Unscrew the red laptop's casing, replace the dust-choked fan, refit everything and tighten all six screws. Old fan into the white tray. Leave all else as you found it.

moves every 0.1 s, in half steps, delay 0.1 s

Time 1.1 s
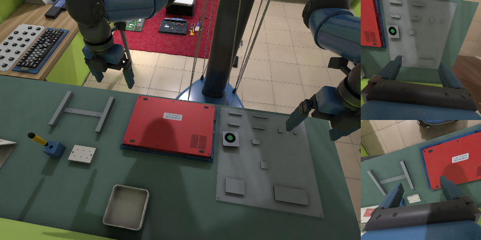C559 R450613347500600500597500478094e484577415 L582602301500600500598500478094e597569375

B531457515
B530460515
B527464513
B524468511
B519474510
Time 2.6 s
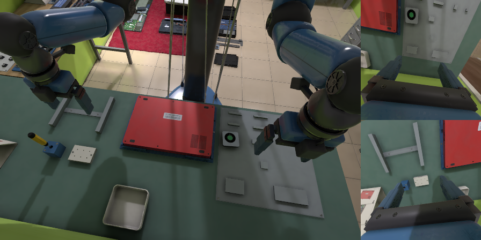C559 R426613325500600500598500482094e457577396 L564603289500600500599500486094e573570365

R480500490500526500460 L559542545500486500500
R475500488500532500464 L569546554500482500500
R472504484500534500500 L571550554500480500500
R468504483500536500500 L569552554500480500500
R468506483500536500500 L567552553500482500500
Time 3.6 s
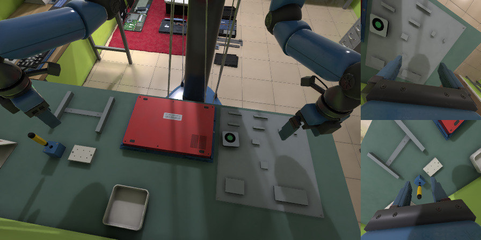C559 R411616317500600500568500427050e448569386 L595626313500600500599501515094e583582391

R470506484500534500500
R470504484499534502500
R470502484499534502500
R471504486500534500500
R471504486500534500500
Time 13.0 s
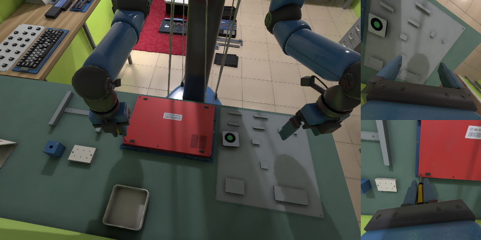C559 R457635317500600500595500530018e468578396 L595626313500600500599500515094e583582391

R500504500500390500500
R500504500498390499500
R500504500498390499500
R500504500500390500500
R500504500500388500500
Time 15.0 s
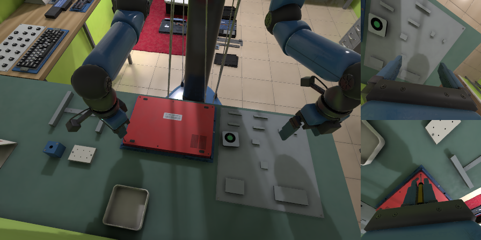C559 R457634317500600500431500572018e468578396 L594626313500600500599500515094e583582390

R500498500500608500500
R500498500500610500500
R500500500502610501500
R501500503502608501500
R500500500500608500500
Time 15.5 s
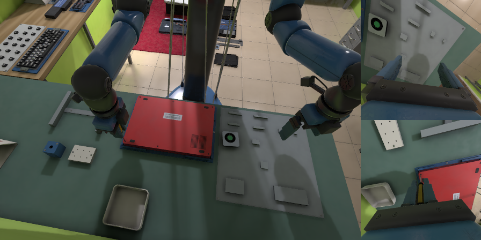C559 R457634317500600500536500593018e468578396 L594626313500600500599500515094e583582391

R500500500500610500500
R500498500500610500500
R500498500500608500500
R500500500500608500500
R500500500500610500500
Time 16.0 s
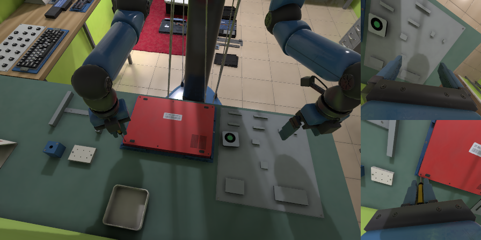C559 R457634317500600500597500526018e468578396 L594626313500600500599500515094e583582391

R500498500500610500500
R499498502500608500500
R499500502500608500500
R500500500500610500500
R500500500500610500500
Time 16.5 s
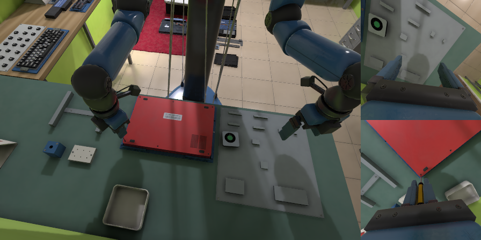C559 R457634317500600500563500422018e468578396 L594626313500600500599500515094e583582391

R500498500500608500500
R499498502500608500500
R500500500500610500500
R502500501500610500500
R500498500500608500500
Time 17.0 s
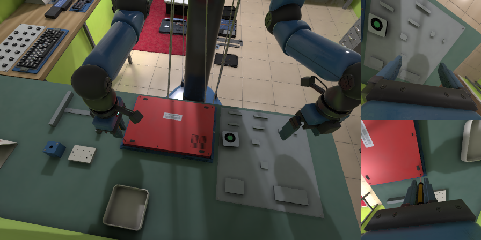C559 R457634317500600500464500407018e468578396 L594626313500600500599500515094e583582391

R499500502500608500500
R499500502500610500500
R500500500500610500500
R500502500500602500500
R502504501500562500500
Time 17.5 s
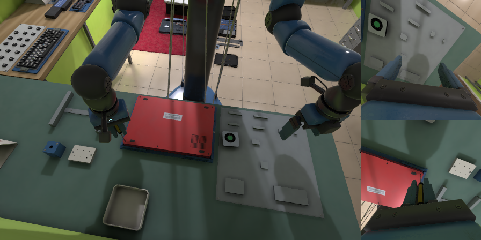C559 R457635317500600500402500482018e468578396 L594626313500600500599500515094e583582391

R502506501500514500500
R500504500500458500500
R500504500500412500500
R500504500500392500500
R500504500500388500500
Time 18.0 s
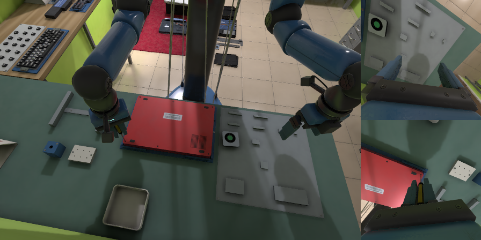C559 R457635317500600500419500441018e468578396 L595626313500600500599500515094e583582391

R500504500500388500500
R500504500500388500500
R500504500500390500500
R500504500500390500500
R500504500500388500500
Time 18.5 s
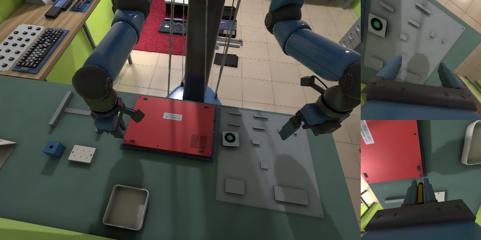C559 R457635317500600500500500400018e468578396 L595626313500600500599500515094e583582391

R500504500500388500500
R500504500500388500500
R500504500500388500500
R500504500500388500500
R500504500500388500500
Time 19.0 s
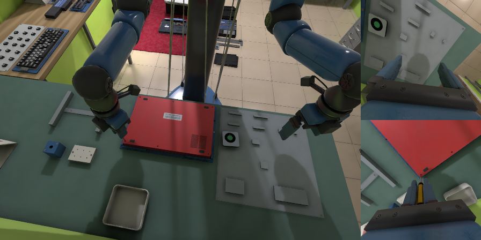C559 R457635317500600500587500450018e468578396 L595626313500600500599500515094e583582391

R500504500500388500500
R500504500500388500500
R500504500500388500500
R500504500500388500500
R500504500500388500500
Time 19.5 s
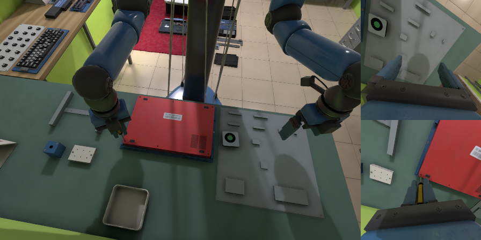C559 R457635317500600500581500559018e468578396 L595626313500600500599500515094e583582391

R500504500500390500500
R500504500500390500500
R500504500500388500500
R500504500500388500500
R500504500500388500500
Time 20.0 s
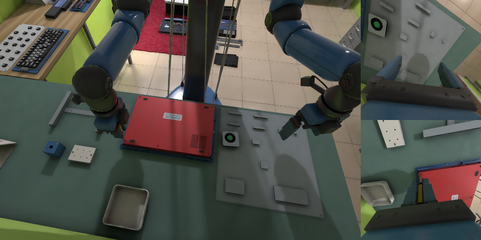C559 R457635317500600500491500600018e468578396 L595626313500600500599500515094e583582391

R500504500500388500500
R499504502500388500500
R499504502500388500500
R499504502500396500500
R500504500500434500500
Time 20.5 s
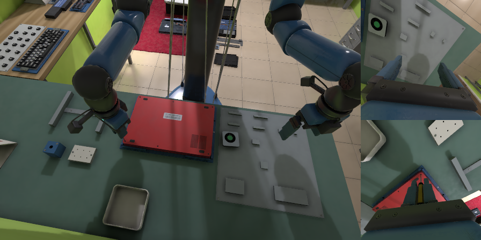C559 R457635317500600500410500544018e468578396 L595626313500600500599500515094e583582391

hold
hold
hold
R499498502
R499494502500506500500
R500494500500544500500
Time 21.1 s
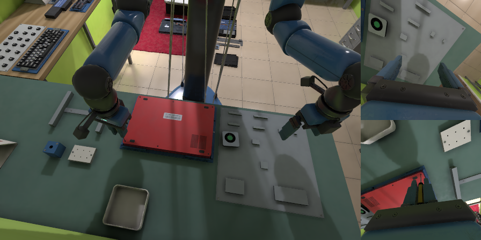C559 R457634317500600500407500537018e468578396 L594626313500600500599500515094e583582391

R500498500500586500500
R500500500500604500500
R500500500500608500500
R500498500500610500500
R500498500500610500500
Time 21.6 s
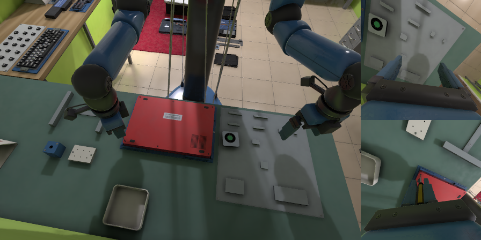C559 R457634317500600500475500597018e468578396 L594626313500600500599500515094e583582391

R500500500500608500500
R502500501500608500500
R502500501501610498500
R500500500501610498500
R498498499500610500500
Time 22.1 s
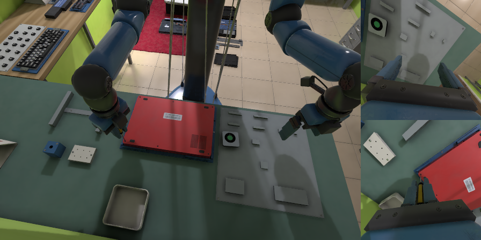C559 R457634317500600500564500577018e468578396 L594626313500600500599500515094e583582391

R500498500502608501500
R500500500500608500500
R500500500500610500500
R499498502500610500500
R499498502500608500500
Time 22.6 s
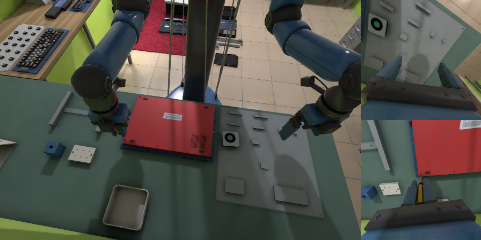C559 R457634317500600500596500474018e468578396 L594626313500600500599500515094e583582391

R500500500500608500500
R500500500500610500500
R500500500500610500500
R500498500500610500500
R500498500500608500500
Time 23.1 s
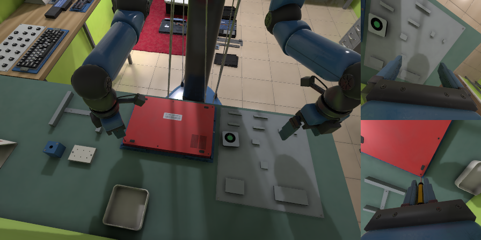C559 R457634317500600500526500403018e468578396 L594626313500600500599500515094e583582391

R499498502500608500500
R499500502500610500500
R502500501500610500500
R502500501500608500500
R500500500500608500500
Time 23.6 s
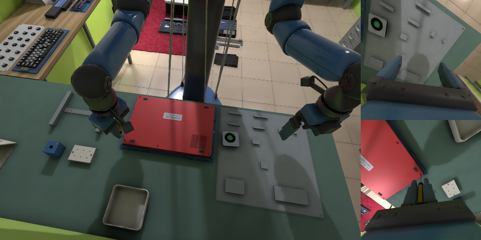C559 R457634317500600500437500422018e468578396 L594626313500600500599500515094e583582391

R500500500500610500500
R500502500500602500500
R499504502500562500500
R499506502500514500500
R500504500500458500500
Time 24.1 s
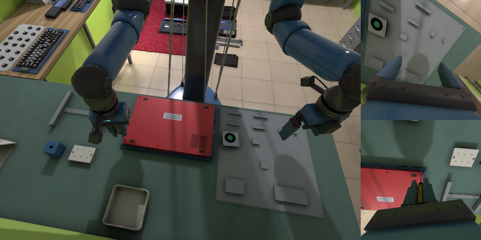C559 R457635317500600500401500490018e468578396 L594626313500600500599500515094e583582391

R500504500500412500500
R500504500500392500500
R500504500500388500500
R500504500500388500500
R500504500500390500500
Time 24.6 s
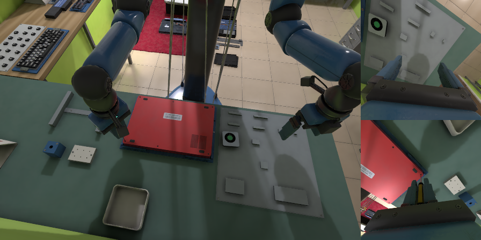C559 R457635317500600500442500419018e468578396 L595626313500600500599500515094e583582391

R500504500500390500500
R500504500500388500500
R500504500500388500500
R500504500500388500500
R500504500500388500500
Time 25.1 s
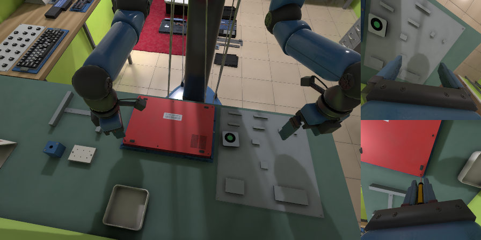C559 R457635317500600500550500413018e468578396 L595626313500600500599500515094e583582391

R500504500500388500500
R500504500500390500500
R500504500500390500500
R500504500500388500500
R500504500500388500500
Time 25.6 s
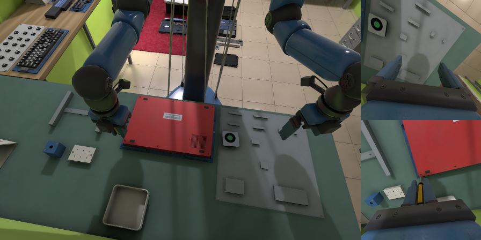C559 R457635317500600500600500499018e468578396 L595626313500600500599500515094e583582391

R500504500500388500500
R500504500500388500500
R500504500500388500500
R500504500500388500500
R500504500500388500500
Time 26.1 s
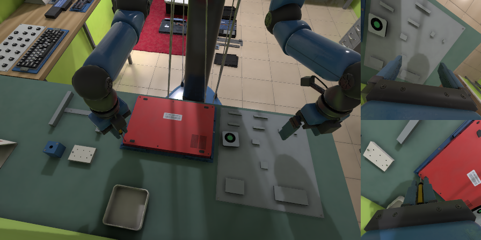C559 R457635317500600500550500586018e468578396 L595626313500600500599500515094e583582391

R500504500500388500500
R500504500500390500500
R499504502500390500500
R499504502500388500500
R500504500500388500500
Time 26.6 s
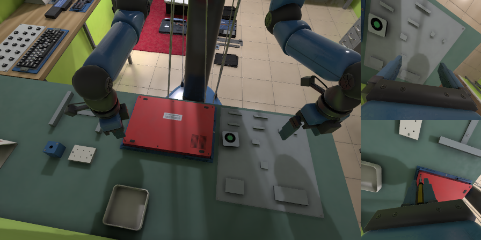C559 R457635317500600500451500587018e468578396 L595626313500600500599500515094e583582391

R500504500500388500500
R499504502500396500500
R499504502500436500500
R500504500500476500500
hold
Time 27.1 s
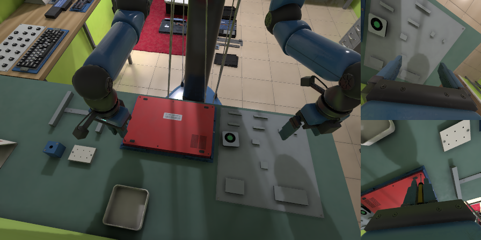C559 R457635317500600500407500536018e468578396 L595626313500600500599500515094e583582391

hold
R500498500
R499494502500506500500
R500494500500546500500
R500498500500588500500
R500500500500604500500
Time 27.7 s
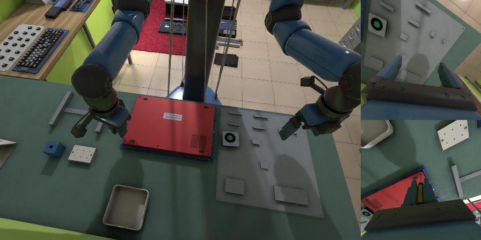C559 R457634317500600500417500556018e468578396 L594626313500600500599500515094e583582390

R500500500500608500500
R500498500500610500500
R500498500500608500500
R500500500500608500500
R500500500500610500500
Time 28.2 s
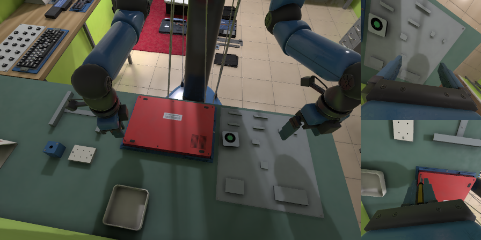C559 R457634317500600500506500600018e468578396 L594626313500600500599500515094e583582391

R500500500500610500500
R500498500500608500500
R500498500500608500500
R500500500500610500500
R499500502501610498500
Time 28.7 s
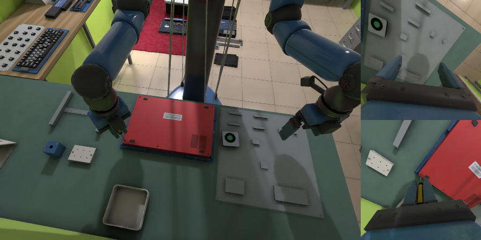C559 R457634316500600500589500545018e468578396 L594626313500600500599500515094e583582391

R499498502501610498500
R500498500500608500500
R500500500500608500500
R500500500500610500500
R499500502500610500500
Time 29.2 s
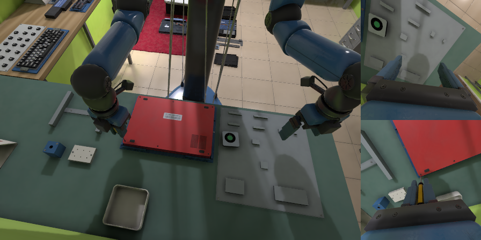C559 R457634317500600500584500445018e468578396 L594626313500600500599500515094e583582391

R500500500500608500500
R500500500500608500500
R502498501500610500500
R502498501500610500500
R499500502500608500500
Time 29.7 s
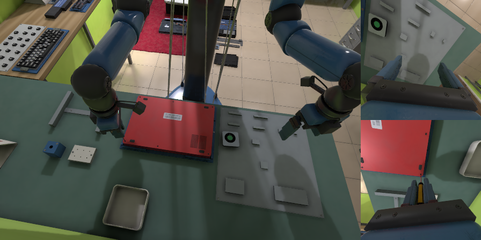C559 R457634317500600500505500400018e468578396 L594626313500600500599500515094e583582391

R499500502500608500500
R500500500500610500500
R500500500500610500500
R500500500500608500500
R500500500500602500500
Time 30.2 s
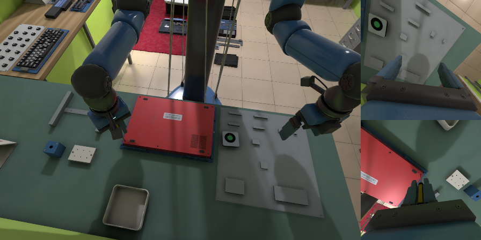C559 R457634317500600500416500445018e468578396 L594626313500600500599500515094e583582391

R502504501500564500500
R502506501500514500500
R499504502500456500500
R499504502500412500500
R499504502500394500500
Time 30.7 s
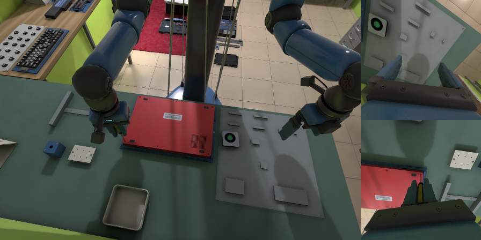C559 R457635317500600499405500468018e468578396 L595626313500600500599500515094e583582391

R500504500502388501500
R500504500502388501500
R499504502500388500500
R499504502500388500500
R498504499500388500500
